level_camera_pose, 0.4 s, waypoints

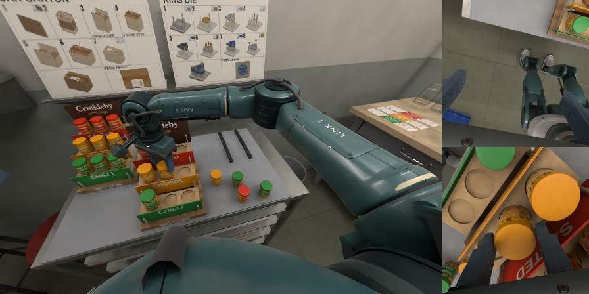R -187 374 313, 0 100 0, -90 0 43, 46. L -353 158 97, 0 100 0, 96 0 26, 110. Base. Head -15 43. Camera 552, 0 68 73, 100 0 0
R453594328500600500410500543046 L412540274500600500596500526110 B500500500 E500500

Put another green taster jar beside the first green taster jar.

R453592328500600500410500543058
